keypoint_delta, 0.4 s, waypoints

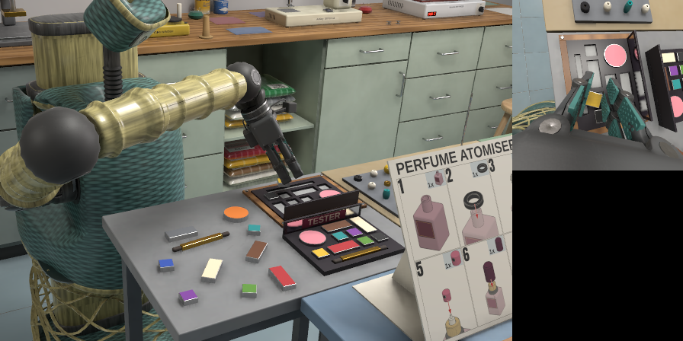R 101 576 1260, 50 86 0, 9 -5 -99, 25. Camera 641, 2 42 91, 100 -5 0

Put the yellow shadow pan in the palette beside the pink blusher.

R577506519495495524516493538
